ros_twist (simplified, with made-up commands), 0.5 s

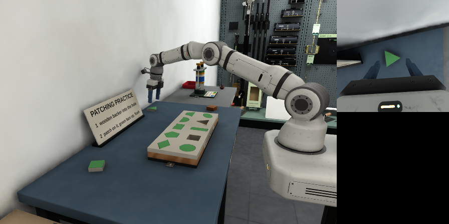R 745 -363 67, 14 -3 -99, -20 -98 0, 73. Base. Camera 294 863 420, 27 -91 -32, -96 -28 -1

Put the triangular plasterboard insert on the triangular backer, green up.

twist: {linear: {x: -0.001, y: 0.000, z: -0.078}, angular: {x: 0.00, y: 0.00, z: 0.00}}
gripper: {position: 0.069}
cmd_vel: {linear: {x: 0.000, y: 0.000}, angular: {z: 0.000}}
